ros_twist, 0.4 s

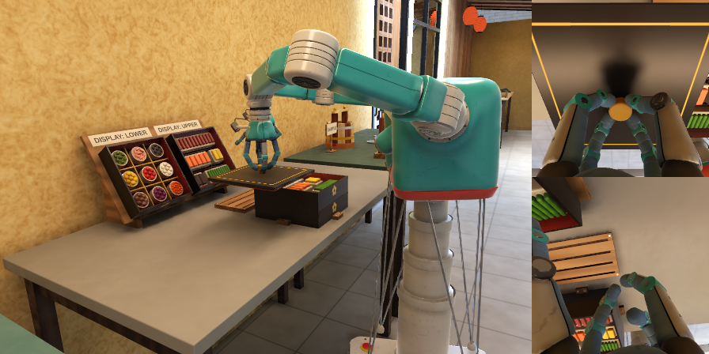R 555 -176 955, -1 -1 -100, -97 -26 1, 105, tips 0 -99 105, 9 0 123, 0 19 91, -8 0 123. L 476 185 959, 0 1 -100, 41 -91 -1, 20, tips 0 17 122, 17 0 121, 0 -17 122, -17 0 121. Base. Camera 222 1207 1188, 23 -94 -24, -97 -22 -4

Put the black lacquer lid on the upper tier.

right_twist: {linear: {x: 0.000, y: 0.000, z: 0.000}, angular: {x: 0.00, y: 0.00, z: 0.00}}
right_gripper: {position: 0.105}
right_thumb: {thumb_x: 0.000, thumb_y: 0.000, thumb_z: 0.000}
right_index: {index_x: 0.000, index_y: 0.000, index_z: 0.000}
right_middle: {middle_x: 0.000, middle_y: 0.000, middle_z: 0.000}
right_ring: {ring_x: 0.000, ring_y: 0.000, ring_z: 0.000}
left_twist: {linear: {x: -0.149, y: -0.231, z: 0.000}, angular: {x: 0.00, y: 0.00, z: 0.00}}
left_gripper: {position: 0.006}
left_thumb: {thumb_x: 0.000, thumb_y: 0.000, thumb_z: 0.000}
left_index: {index_x: 0.000, index_y: 0.000, index_z: 0.000}
left_middle: {middle_x: 0.000, middle_y: 0.000, middle_z: 0.000}
left_ring: {ring_x: 0.000, ring_y: 0.000, ring_z: 0.000}
cmd_vel: {linear: {x: 0.000, y: 0.000}, angular: {z: 0.000}}
